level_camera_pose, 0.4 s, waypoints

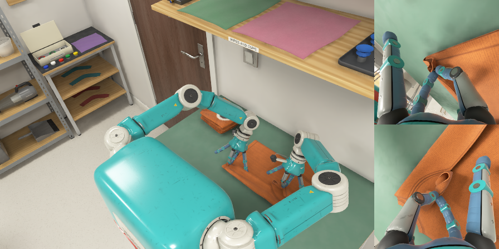R 250 1050 707, -36 89 -27, 69 45 56, 0, tips 0 -5 123, 83 0 119, 0 7 123, -75 0 122. L 50 1063 860, -44 84 -32, 50 53 69, 0, tips 0 7 123, 83 0 119, 0 -5 123, -83 0 119. Base. Camera 1895, -10 68 73, 99 14 0
R563763427464589473569545556000t500500500i500500500m500500500r500500500 L513766465456584468550553569000t500500500i500500500m500500500r500500500 B500500500

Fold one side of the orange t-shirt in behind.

R562766426461587471568549555000t500530473i502500499m500461458 L513767465455583466549555568000t500469473i502500499m500538459r498500499 B501500500
